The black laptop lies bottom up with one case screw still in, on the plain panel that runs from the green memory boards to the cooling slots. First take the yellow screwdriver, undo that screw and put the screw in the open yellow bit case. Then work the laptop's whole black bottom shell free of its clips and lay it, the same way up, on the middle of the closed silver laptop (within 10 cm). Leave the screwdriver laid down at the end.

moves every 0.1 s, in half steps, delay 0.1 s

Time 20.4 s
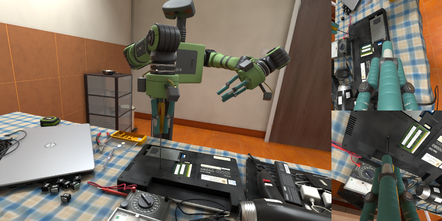C516 R499545368501600498567500574015e474499432 L555528416422562492504518598024e602503489

R494550498
hold
hold
hold
R494554498
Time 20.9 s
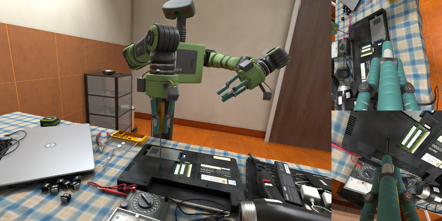C516 R499545368502600498567501574015e473499432 L555528417422562492504518598024e602503489

R494558498506498502500
R494558498506476502500
R496558498506450504500
R496558496506428504500
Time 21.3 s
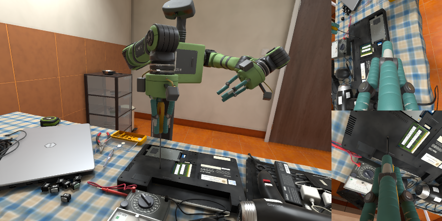C516 R499545368502600497566501575015e472500432 L555528417422562492504518598024e602503489

R496556494506416504500
R498556494506412504500
R498556496504416504500e502514498
R498556496504436504500e498514500
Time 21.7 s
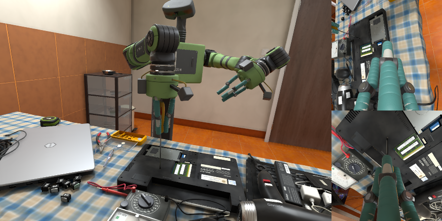C516 R500545368502600498532501595014e473499432 L555528417422562492504518598024e602503489

hold
R494556496
hold
hold
